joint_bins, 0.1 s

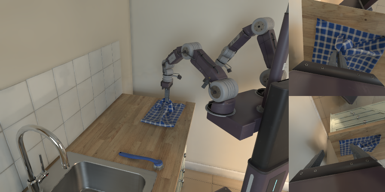R joints -11 17 125 48 20 -77, 441 -47 188, 34 32 -88, -71 71 -1, 100. L joints 2 54 75 0 52 38, 527 206 83, -1 0 -100, -65 76 1, 8. Torso joints 776. Camera -604 945 744, 81 -40 -43, -45 -89 -1

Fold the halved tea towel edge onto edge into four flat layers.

128 128 128 128 128 128 232 124 139 116 128 129 132 17 128
